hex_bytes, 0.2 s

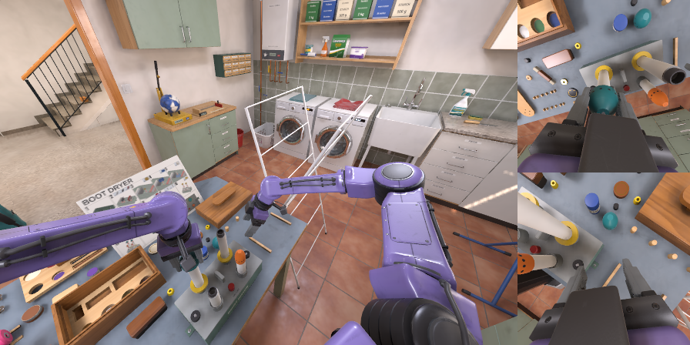R -43 589 448, -42 91 -6, -15 -1 99, 68. L -196 501 261, -1 100 1, 92 0 40, 48. Base. Camera 745, 0 59 81, 100 0 0

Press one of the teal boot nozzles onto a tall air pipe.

8DF84A8EA80080080048280180175A8008008005C0800800800
